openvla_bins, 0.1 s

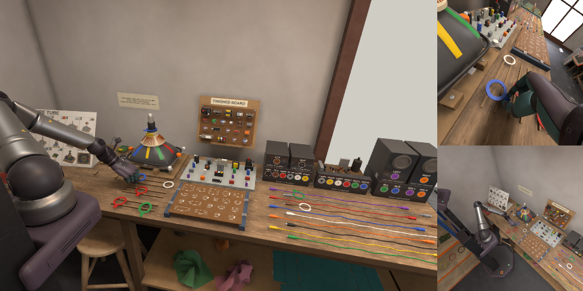R -408 170 1109, 2 77 63, 97 14 -21, 2, tips 19 35 124, 16 59 126, 7 45 63, -10 42 56, -22 42 51. Base. Camera 708, 3 -89 -46

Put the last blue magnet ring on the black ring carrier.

130 108 123 128 130 129 0 127 127 129 128 129 128 128 128 128 128 128 128 128 128 128 128 128 128
